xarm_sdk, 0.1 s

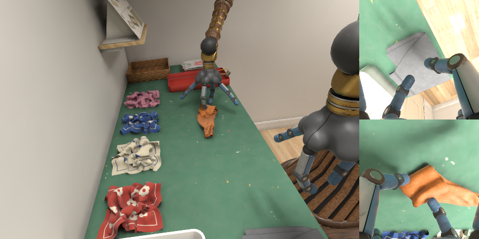R 624 -186 55, 9 17 -98, 47 86 19, 58, tips 0 -39 179, 146 0 157, 0 39 179, -146 0 157. L 502 555 238, 0 0 -100, -97 -24 0, 35, tips 0 27 179, 146 0 157, 0 -27 179, -146 0 158. Base. Camera 788 893 644, -1 -85 -52, -99 7 -10
right.set_servo_cartesian([624.5, -186.0, 54.6, 168.8, -0.1, 151.3])
right.set_gripper_position(254)
right.move_thumb(0.0, -38.8, 178.6)
right.move_index(145.8, -0.1, 157.4)
right.move_middle(0.1, 39.2, 178.9)
right.move_ring(-146.3, 0.0, 157.3)
left.set_servo_cartesian([502.2, 555.2, 237.8, 180.0, 0.0, -75.9])
left.set_gripper_position(151)
left.move_thumb(0.0, 27.3, 178.7)
left.move_index(146.2, 0.0, 157.4)
left.move_middle(-0.1, -27.0, 178.6)
left.move_ring(-145.8, 0.2, 157.6)
base.move(0.0, 0.0, 0.0)

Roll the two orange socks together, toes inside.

right.set_servo_cartesian([625.3, -186.2, 43.9, 168.8, 0.0, 151.4])
right.move_thumb(0.0, -38.9, 178.6)
right.move_index(146.5, -0.1, 157.9)
right.move_middle(0.1, 39.3, 178.9)
right.move_ring(-146.2, 0.0, 157.4)
left.set_servo_cartesian([502.3, 555.3, 238.1, 180.0, 0.0, -75.9])
left.set_gripper_position(152)
left.move_thumb(0.0, 27.5, 178.5)
left.move_index(145.9, 0.0, 157.5)
left.move_middle(-0.4, -27.1, 178.8)
left.move_ring(-145.5, 0.2, 157.6)
base.move(0.1, 0.2, 0.0)
